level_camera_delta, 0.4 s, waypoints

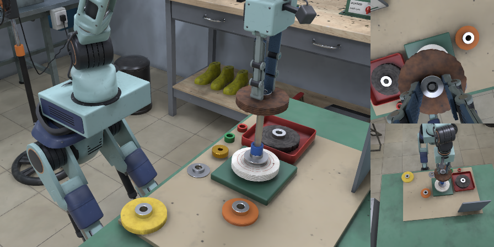R 160 376 760, 1 100 0, -63 0 -78, 35. Base. Camera 630, 0 53 85, 100 0 0

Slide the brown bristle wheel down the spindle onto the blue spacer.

R500544500500500500465 B500500500
